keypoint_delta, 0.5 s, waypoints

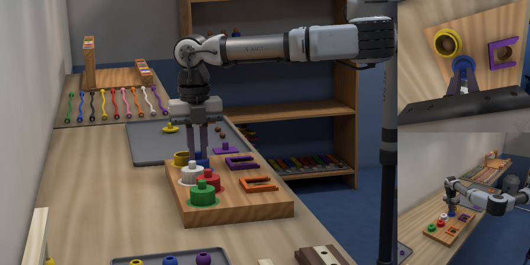R -21 408 1382, 1 100 0, 99 -1 14, 14. Base. Camera 481, -1 25 97, 100 5 0

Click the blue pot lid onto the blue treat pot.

R500501500479500497521500503 B500500500
